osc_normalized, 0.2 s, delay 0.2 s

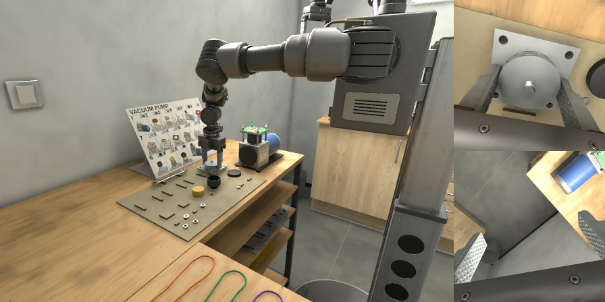R 338 -302 532, 0 0 -100, 53 85 1, 110. L 589 109 36, 0 0 -100, -100 3 0, 66. Base. Camera -8 886 444, 53 -78 -34, -83 -56 0

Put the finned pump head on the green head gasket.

[0.000, 0.000, 0.000, 0.000, 0.000, 0.000, -1.00, -0.009, -0.008, 0.084, 0.000, 0.000, 0.000, -0.04, 0.000, 0.000, 0.000]
